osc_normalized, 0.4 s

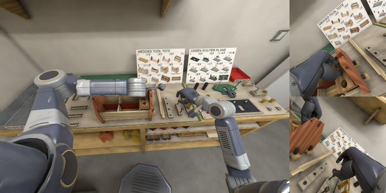R 523 -141 158, 38 22 -90, 74 51 44, 11, tips 15 29 124, 15 66 125, 7 43 74, -10 40 66, -21 39 59. L 494 78 169, 7 -6 -100, -98 -21 -6, 0, tips 15 -37 124, 16 -58 125, 7 -45 63, -10 -43 56, -22 -42 51. Base. Head 9 49. Camera 111 12 619, 65 10 -75, 15 -99 0

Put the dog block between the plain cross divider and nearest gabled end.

[0.000, 0.000, 0.000, 0.000, 0.000, 0.000, 0.77, 0.000, 0.000, 0.000, 0.000, 0.000, 0.000, 0.000, 0.000, 0.000, 0.000, 0.000, 0.000, 0.000, 0.000, 0.000, 0.008, -0.028, -0.079, -0.005, 0.038, -0.035, 0.99, 0.000, 0.000, 0.000, 0.000, 0.000, 0.000, 0.000, 0.000, 0.000, 0.000, 0.000, 0.000, 0.000, 0.000, 0.000, 0.000, 0.000, 0.000, 0.000, 0.000]
